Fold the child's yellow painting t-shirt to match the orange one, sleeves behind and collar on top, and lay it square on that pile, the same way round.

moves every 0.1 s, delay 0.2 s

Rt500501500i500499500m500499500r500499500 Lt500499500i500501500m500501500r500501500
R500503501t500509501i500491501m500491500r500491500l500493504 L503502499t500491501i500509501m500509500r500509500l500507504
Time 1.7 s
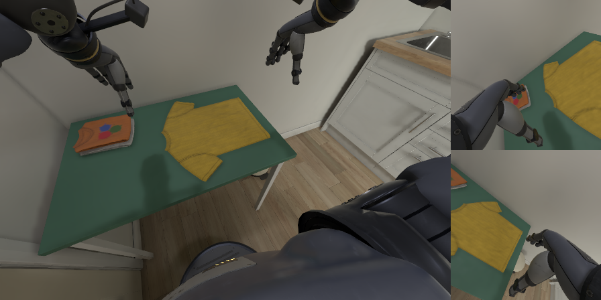C553 R540552358500600500462500592096t515488623i521606624m504606625r487607622l472604602e615511288 L442557336500600500538500408096t515512623i521394624m504394625r487393622l472396602e387530268 E477552

R500508502t500511501i500487501m500488500r500488500l500491505 L508506498t500489501i500513501m500512500r500512500l500509505
R500513504t500515501i500486501m500488500r500488500l501491504 L512510498t500485501i500514501m500512500r500512500l500509504
R500516505t500513500i500488500m500488500r500488500l501490504 L514512498t500487500i500512500m500512500r500512500l501510504
R500518505t500513500i500488500m500488500r500488500l500492503 L515514497t500487500i500512500m500512500r500512500l501508503
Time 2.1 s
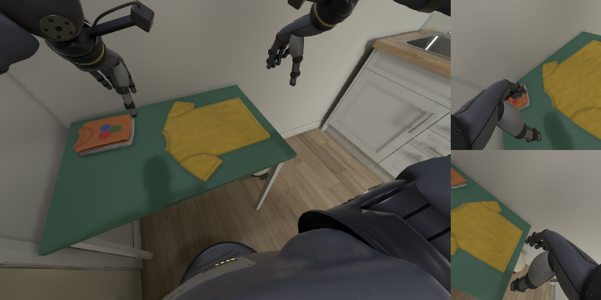C553 R540555359500600500462500592080t515499624i521593625m504595625r488595622l472596607e615512289 L445560335500600500538500408080t515501624i521407625m504405625r488405622l472404607e388531269 E477552

R500519506t500513500i500489500m500488500r500488500l500487502 L516516497t500487500i500511500m500512500r500512500l500513502
R499521506t500512500i500489500m500488500r500488500l500487501 L517517497t500488500i500511500m500512500r500512500l500513501
R499523506t500504500i500495500m500494500r500495500l500490499 L519519496t500496500i500505500m500506500r500505500l500510499
R500524506t500502500i500496500m500495500r500495500l500498499 L519521496t500498500i500505500m500505500r500505500l500502499
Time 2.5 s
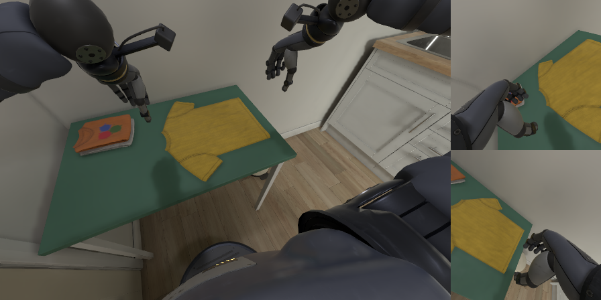C553 R540563361500600500462500592050t515515624i521579626m504581625r488581622l473581610e615514292 L452566334500600500538500408050t515485624i521421626m504419625r488419622l473419610e391533273 E477552

R500526507t500502500i500498500m500497500r500497500l500499500 L519522496t500498500i500502500m500503500r500503500l500501500
R500527507t500505499i500496499m500498499 L520523497t500495499i500504499m500502499
R500528507t500502500i500499500m500498500 L519525496t500498500i500501500m500502500r500502500e511508511
R500529506t500506499i500496499m500498499 L519526496t500494499i500503499m500502499l500501500e510508510
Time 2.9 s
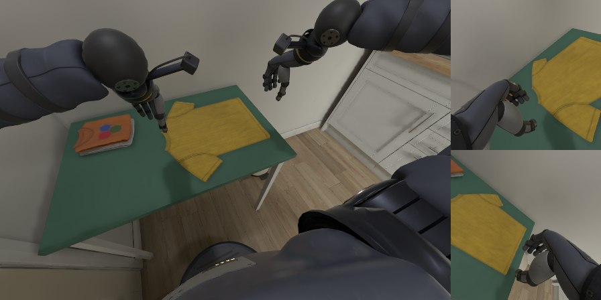C553 R540575364500600500462500592041t515518624i521574625m504575625r488576622l472578609e614517295 L460576332500600500538500408041t515482624i521426625m504425625r488424622l473422609e395537278 E477552

R500529506t501511498i500494499m500496499 L519527496t501489498i500506499m500504499
R500529506t500499500i500501500m500500501 L518527497t500501500i500499500m500500501
R500529506m500501501 L517527497m500499501
R500530505 L516528497
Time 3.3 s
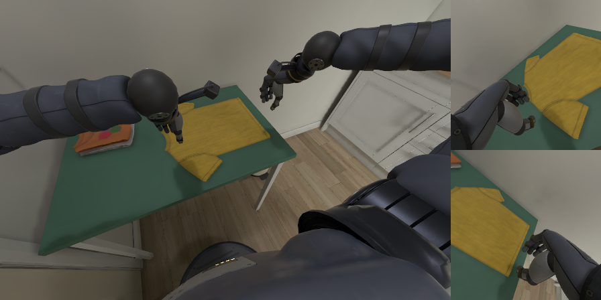C553 R540588367500600500462500592030t516526623i521570624m504573624r488575622l472577610e613519299 L468588330500600500538500408030t516474623i521430624m504427624r488425622l473423609e400542283 E477552

R500529505 L514528497
R499528505 L513527497
R499527504 L512526497e511513507
R500526503 L511526498e509511506
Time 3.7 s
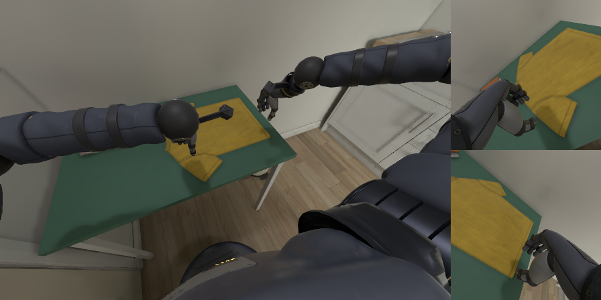C553 R540601370500600500462500592040t515519624i521574625m504574625r488575622l472577610e611522304 L475600329500600500538500408039t515480624i521426625m504426625r488425622l473423609e406549286 E477552

R500525503 L510525498
R500523503 L509524498
R500521503 L507522499
R500520502 L506521499
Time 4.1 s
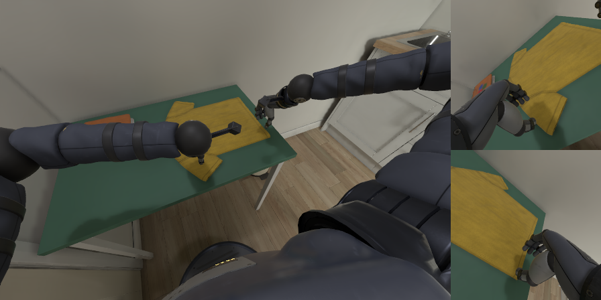C553 R540611371500600500462500592040t515519624i521574625m504574625r488575622l472577610e609526309 L479611328500600500538500408040t515481624i521426625m504426625r488425622l473423609e410554289 E477552

R500518501 L505519498
R500516501 L504517498
R500514501 L503515499
R500509501 L502510500
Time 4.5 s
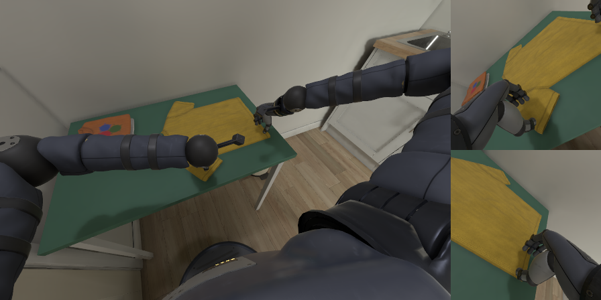C553 R540620372500600500462500592040t515519624i521574625m504574625r488575622l472577610e607529312 L482619327500600500538500408040t515481624i521426625m504426625r488425622l473423609e412560289 E477552

L501504500
hold
hold
R500500499
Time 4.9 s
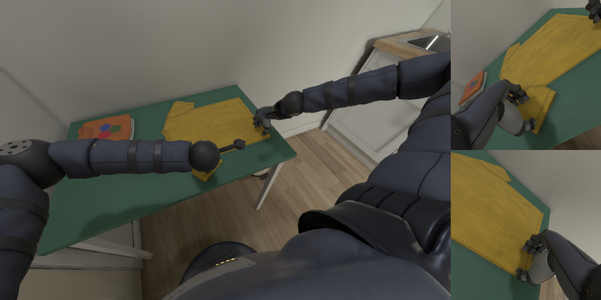C553 R540622372500600500462500592040t515519624i521574625m504574625r488575622l472577610e607530313 L482622327500600500538500408040t515481624i521426625m504426625r488425622l473423609e413562289 E477552

R500502500 L500502500
R500505500 L499504500
R500506500 L499506500e500499500
R500507500 L498508500
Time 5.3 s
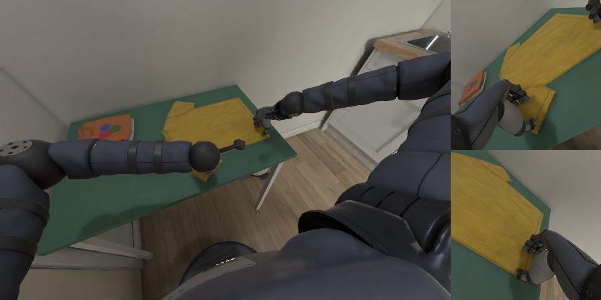C553 R540623372500600500462500592040t515519624i521574625m504574625r488575622l472577610e607531313 L482623327500600500538500408040t515481624i521426625m504426625r488425622l473423609e413562289 E477552

R500508500 L498508500
R500509500 L499508500
R500507500 L499507500
R500505500 L499505500
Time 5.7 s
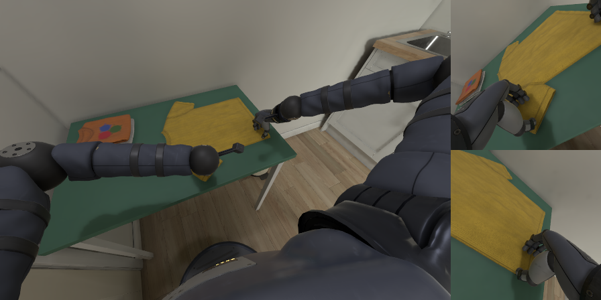C553 R540627372500600500462500592040t515519624i521574625m504574625r488575622l472577610e606533315 L482627327500600500538500408040t515481624i521426625m504426625r488425622l473423609e413563289 E477552

R500502500 L499502500
hold
L500500500
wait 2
R500501500 L500501500
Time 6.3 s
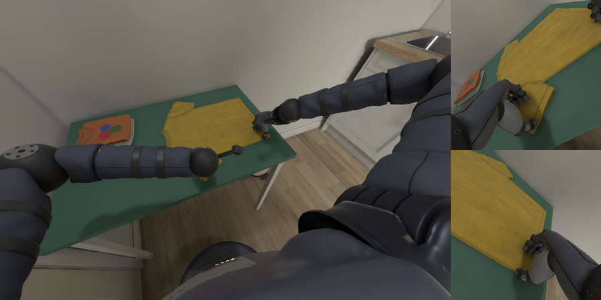C553 R540628372500600500462500592040t515519624i521574625m504574625r488575622l472577610e606534315 L481628328500600500538500408040t515481624i521426625m504426625r488425622l473423609e413564289 E477552

R500503500
R500504500 L500502500
R500503500
R500503499 L500501500
L500502500
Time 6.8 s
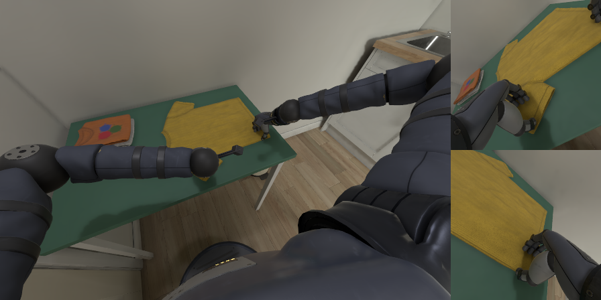C553 R540629372500600500462500592039t515519624i521574625m504574625r488575622l472577610e606534316 L481629328500600500538500408040t515481624i521426625m504426625r488425622l473423609e413565289 E477552

L500503500
L500504500
hold
hold
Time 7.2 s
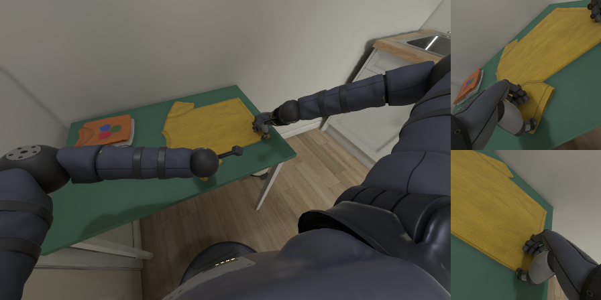C553 R540629372500600501462499592040t515519624i521574625m504574625r488575622l472577610e606535316 L481629328500600501538501408040t515481624i521426625m504426625r488425622l473423609e413565289 E477552

hold
R500503500t500505500i500496500m500496500r500495500l500496500 Lt500495500i500504500m500504500r500505500l500504500
R500503501 L499503501
R499503502i500496500m500495500r500495500 L499503502m500504500r500505500l500504500
R499503503t500503500i500496500m500496500r500495500l500496500 L498503503t500496500i500504500m500504500r500505500l500505500
Rt500503500i500496500m500496500r500495500l500496500 L498503503i500504500m500504500r500505500
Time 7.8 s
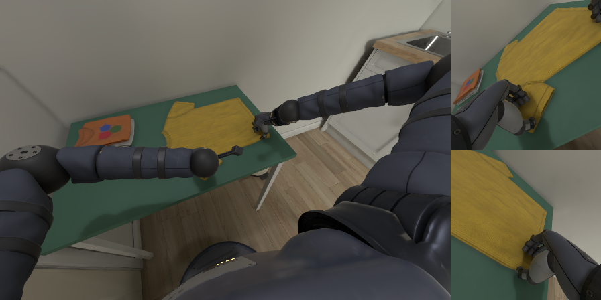C553 R540629373500600501462499592032t515524624i521570625m504570625r488570622l472573610e605535316 L481629328500600500538500408033t515478624i521430625m504429625r488430622l472427609e413565289 E477552

R499504502i500497500m500496500r500495500l500496500 L498503503t500497500i500504500m500504500r500505500l500505500
R499503503t500503500i500496500m500496500r500495500l500495500 L498503503t500496500i500504500m500504500r500505500l500505500
R499503503t500503500m500496500r500495500l500495500 L498503503t500496500i500504500m500504500r500505500l500505500
R499504503t500504501i500497501m500496501r500495500l500494500 L498503503t500496500i500504500m500504500r500505500l500506500
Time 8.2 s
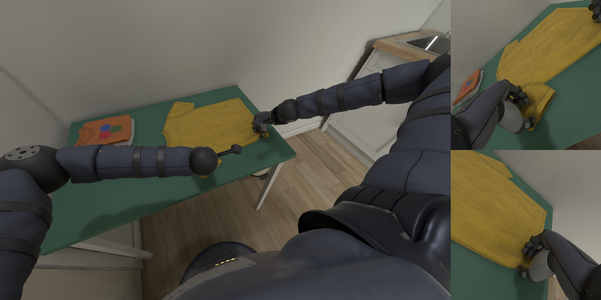C553 R539629374500600501462499592024t515526624i521566625m504565625r488565622l472569610e604534317 L481629330500600500538500408026t515475624i521434625m504434625r488436622l472433609e413565289 E477552

Ri500497501m500496501r500494500l500494500 L498503503t500495500i500504500m500504500r500505500l500506500
R500504502t500504500i500498501m500496501r500494500l500494500 L498504503i500504500m500504500r500505500l500506500
R499504503t500507499i500495500m500495500r500494500l500494500 L498504503t500495500i500504500m500504500r500505500l500506500
R499504503t500507499i500495500m500495500r500494500l500494500 L498504503t501495500i500504500m500504500r500505500l500506500
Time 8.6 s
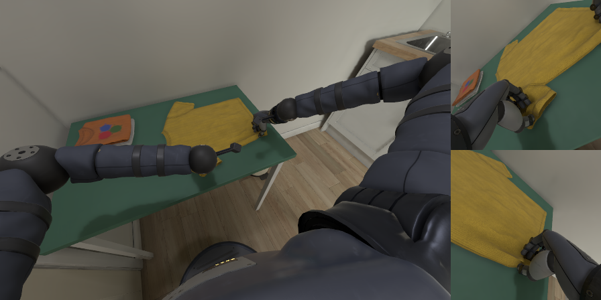C553 R539629376500600501462499592016t515530625i521561625m504560625r488558622l472561610e603534318 L480629331500600500538500408017t514471624i521439625m504439625r488442622l472440609e412565289 E477552

R500503503i501496500m500495500r500494500l501494500 L498504504t501495500i500504500m500504500r500506500l500506500
R500503502t500505500i501496500m500495500r500494500l501494500 L498503503t501494500i500504501m500504501r500506500l500506500
Rt500505500i500495500m500495500r500495499l500494499 Lt501494500i500504501m500504501r500506500l501506500
Rt499505500m500495500l500495499 Lt500494500i500505500m500504500
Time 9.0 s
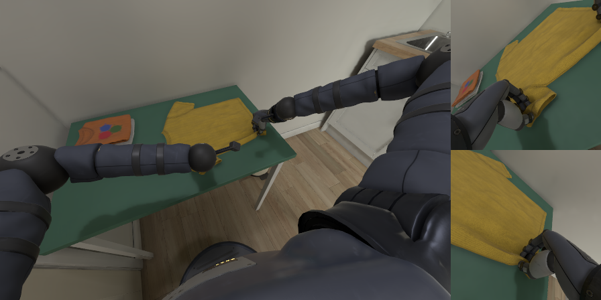C553 R538629377500600500462500592005t516535625i521555625m504555625r487551622l472554610e602533319 L480629332500600500538500408008t515467625i521444625m504444625r488449622l472447610e412565289 E477552

Rt499507500i500495500m500495500 Lt500494500i500506499m500505500
Rt499508499i500494499m500494500r500499500 L500504500t500493500i500506499m500505500
R501503500t500506498m500497499 Li500506499m500505500
Rt501519493i499490496m501494497 Lt500493498i500503499m500502499
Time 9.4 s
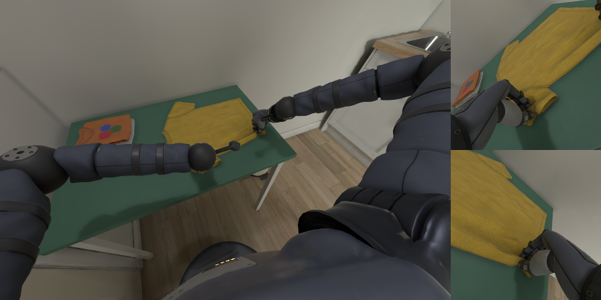C553 R538629377500600501462499592000t515536626i521552626m504551626r487547621l472549609e602533319 L480629332500600500538500408001t515464626i521448626m504448626r488452622l473451610e412565289 E477552

Rt502531487i498484493m501491495 Lt502480493i499511496m500505497
Rt504538482i498481491m501490494 Lt503469486i498516493m501508495
Lt504462482i498519491m501510495
Rm501490495
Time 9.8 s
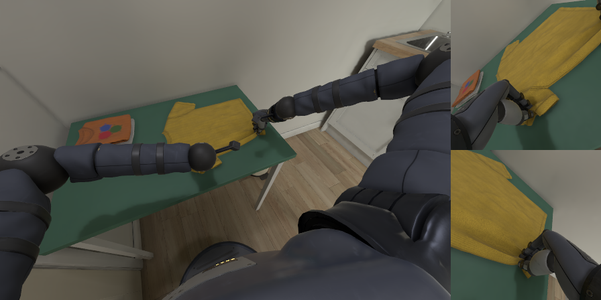C553 R538629377500600500462500592000t516537625i521551626m504550626r487547621l472549609e602533319 L480629332500600500538500408000t515463626i522449626m504449625r488452622l473451610e412565289 E477552

Lt504464483
Rt504536483 L499503501
R501500501 L499500501
R500498501499500500500 L499495502
R500496501498500499500 L499490503
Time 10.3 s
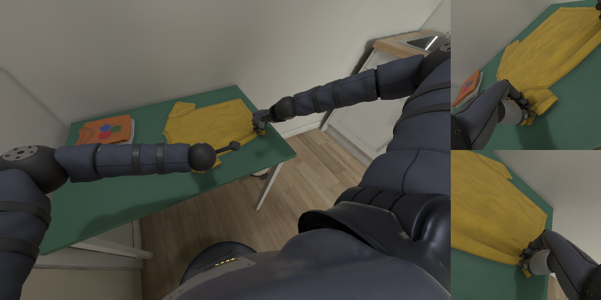C553 R538629377500600500462500592000t515538625i520552626m504550626r487547621l472549609e602533319 L480629332500600500538500408000t514462625i520448626m505449626r488452622l473451610e412565289 E477552

R500493501498500499500 L498486503
R499492501498500499500 L497484504
R499491501497500499500 L498483505
R500492501496500498500 L497483507499501500500
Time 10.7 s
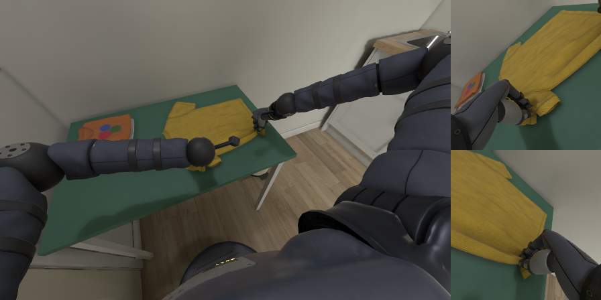C553 R538627377501600497462503592000t515539625i520552626m504550626r487547621l472549609e600529319 L479623333500600500538500408000t514461625i520448626m505449626r488452622l473451610e411562289 E477552

R499493502496500498500 L496482509
R498494503496500498500 L495482512499500500500e497485500
R498493504496500498500 L494482514498500499500
R498494505496500498500 L494484515
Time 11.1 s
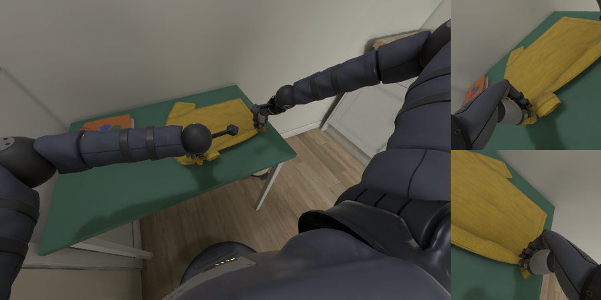C553 R538624377504600491462510592000t515539625i520552626m504550626r487547621l472549609e595523320 L477616337500600499538499407000t514461625i520448626m505449626r488452622l473451610e411557289 E477552

R498495506496500498500 L493487515499500499500
R498496506495500498500 L493488516498500499500
R498496505496501498500e489496504 L492491517
R497497505496500498500e491498504 L493493517498500500500
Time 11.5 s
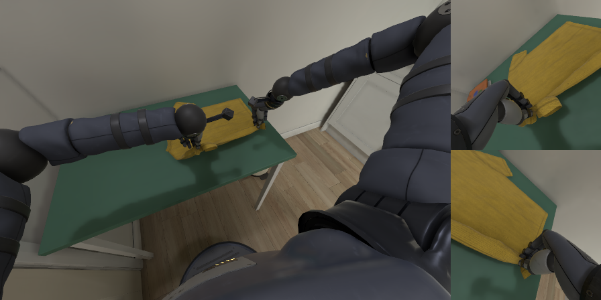C553 R537621380506599484462517591000t515539625i520552626m504550626r487547621l472549609e590520322 L475610344502600496538495407000t514461625i520448626m505449626r488452622l473451610e410554289 E477552

R497497505496500499500e494501504 L493494516498500499500
R498498505497500499500 L494494515
R498498504497500499500 L494496514499499500500
R498498503497500499500 L495497512
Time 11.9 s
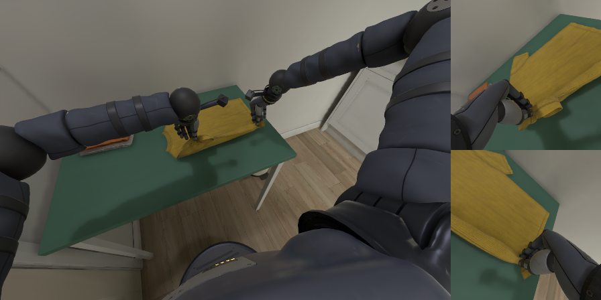C553 R536620382508597479463523590000t515539625i520552626m504549626r487547621l472549609e587519324 L472607351502600493538493408000t514461625i520448626m505449626r488452622l473451610e410552289 E477552

R499499503498500499500 L495499510499500499500
L497500506
L499500502
R500500500
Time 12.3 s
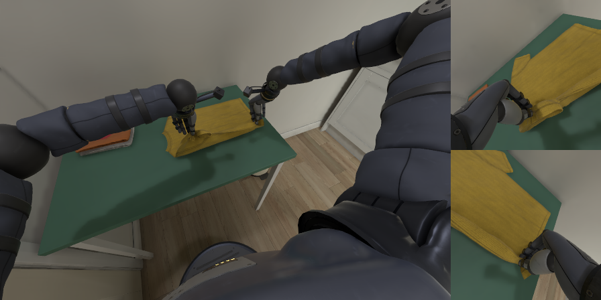C553 R536620383510597476463526589000t515539625i520552626m504549626r487547621l472549609e586521325 L470606356503600491538491408000t514461625i520448626m505449626r488452622l473451610e411552289 E477552

R500500500
hold
L499500500
R499500501499500499500 L498501503
R499500501498500499500 L497502507499500500500
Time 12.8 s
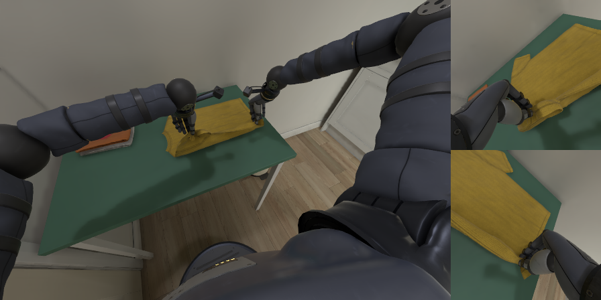C553 R536620383509597476463526589000t515539625i520552626m504549626r487547621l472549609e586521325 L470606356503600492538491408000t514461625i520448626m505449626r488452622l473451610e412552289 E477552

R499500502497500499500 L496503510498500499500
R500500503497500499500 L496503512
R499501503497500498500 L495504513498500499500
R498501503497500498500 L494506513498500499500
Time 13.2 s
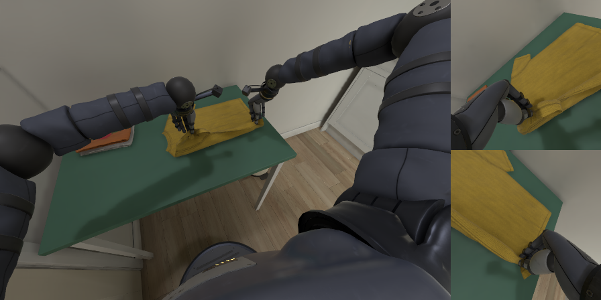C553 R535620383511596473464529588000t515539625i520552626m504549626r487547621l472549609e584522326 L469607359504599490538489408000t514461625i520448626m505449626r488452622l473451610e413553290 E477552

R499501503496500498500 L494507513498500499500
R499501504496500498500 L495508513498500499500
R499502504495500498500 L495509513498500499500
R499503504495500498500 L495510512498500499500e509502504
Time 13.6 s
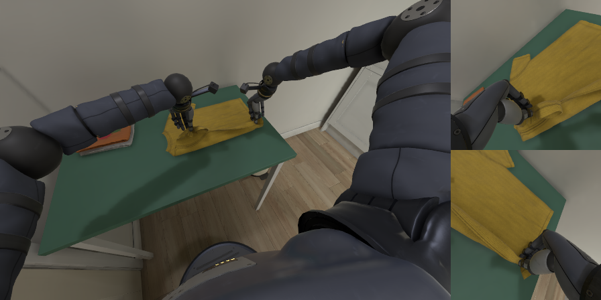C553 R535620385513594468465535587000t515539625i520552626m504549626r487547621l472549609e582524328 L466610365505599486538485409000t514461625i520448626m505449626r488452622l473451610e416556291 E477552

R498503504496500498500 L495512511497500499500
R499503504496500498500 L495513511498500499500
R499504504496500498500 L497514509498500499500
R499506504496500498500 L497513508498500499500
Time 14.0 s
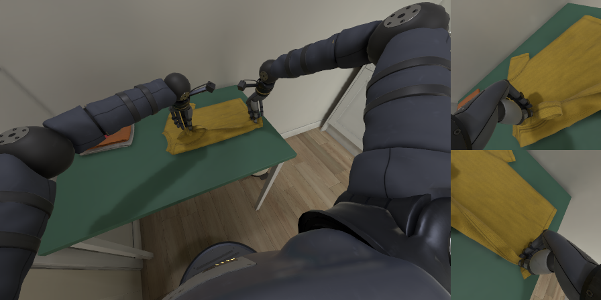C553 R535621386516591461466542584000t515539625i520552626m504549626r487547621l472549609e578527331 L464614370507598482537481409000t514461625i520448626m505449626r488452622l473451610e420558292 E477552

R499507504496500498500 L497513507498500499500
R499507503497500499500e487503505 L497513506
R499506503498500499500e484498504 L498510504499499499500
R499504502498500499500e486498503 L499508503
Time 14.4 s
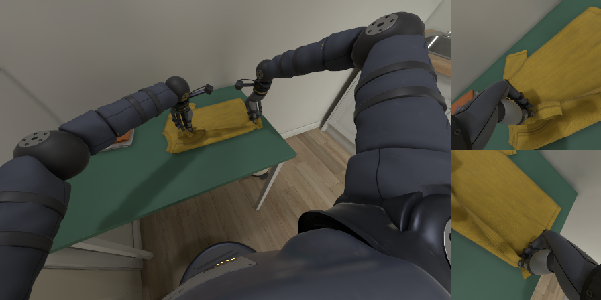C553 R534624388518588456467548581000t515539625i520552626m504549626r487547621l472549609e573530333 L463621373508597479537477410000t514461625i520448626m505449626r488452622l473451610e424561293 E477552

R500502501e492499502 L499505502499500500500
Re496499501
hold
hold
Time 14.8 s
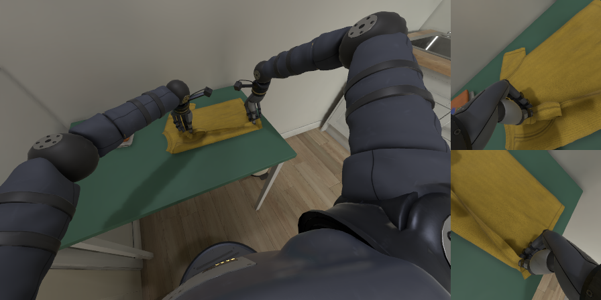C553 R534625389519586453467550580000t515539625i520552626m504549626r487547621l472549609e569529334 L463624375509597478537476410000t514461625i520448626m505449626r488452622l473451610e426562294 E477552

hold
hold
L500500499
R500500501502500501500
R499499502503500501500 L500501499501500500500
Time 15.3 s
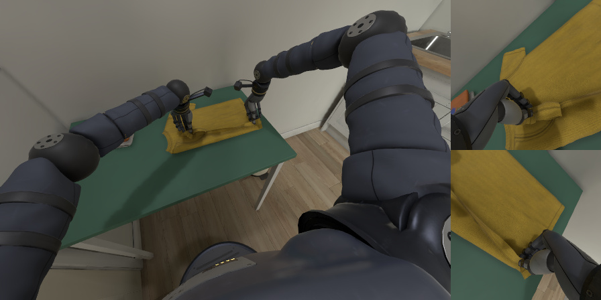C553 R534625389519586454467550580000t516539625i520552626m504549626r487547621l472549609e569529334 L463623374509597478537476410000t514461625i520448626m505449626r488452622l473451610e426562294 E477552

R498499502504500501500 L501502498
R497499503505499502500 L501503497501500500500
R497500503505499503500 L500502497501500501500
R497500504505500503500 L500502498502500501500
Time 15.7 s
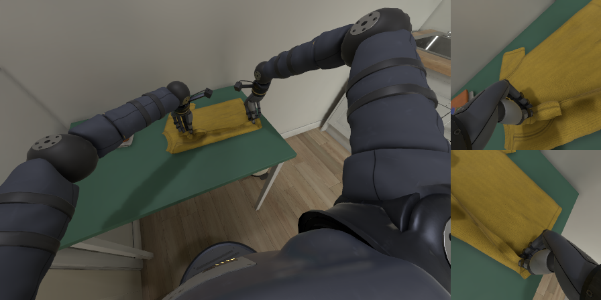C553 R533625390517589459466545583000t516539625i520552626m504549626r487547621l472549609e570528333 L463624374509597479537477410000t514461625i520448626m505449626r488452622l473451610e425563293 E477552

R498500503504500502500 L501502498
R499500502504500501500
hold
hold
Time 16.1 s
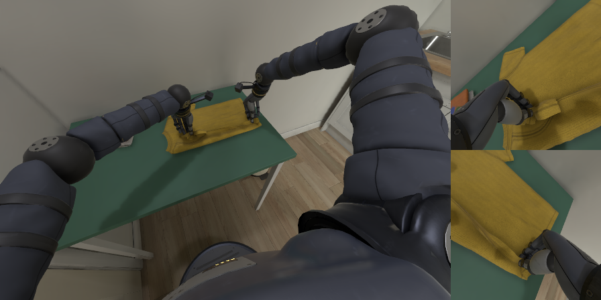C553 R532625392515593465464538585000t516539625i520552626m504549626r487547621l472549609e571527333 L463625373508598481537479410000t514461625i520448626m505449626r488452622l473451610e423563293 E477552

R499499502503500501500 L500500501502500501500
R498499503505500503500t502526488i499488495m500497497r499506501l498505502 L499500503504500501500t503474488i500513494m499503497r499495501l498495501
R499499503506500503500t500501497i501509501m500513500r499520502l497518503 L499500503504500501500t501499497i501493500m499487500r499481501l497483502
R499499503507501503500t500480499i501522500m500523501r498532502l499526501e506497497 L498500503504500502500t500520499i500478500m499473501r498471500l499471500
